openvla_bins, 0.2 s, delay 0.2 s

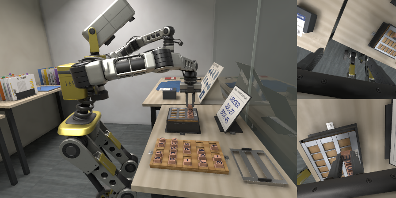R 232 30 966, 6 96 28, 98 0 -20, 21. L 138 -228 1155, 5 96 28, 3 28 -96, 110. Base. Camera 1183, -5 -96 -28

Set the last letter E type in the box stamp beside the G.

128 133 130 128 128 128 0 128 128 128 128 128 128 255 128 128 128
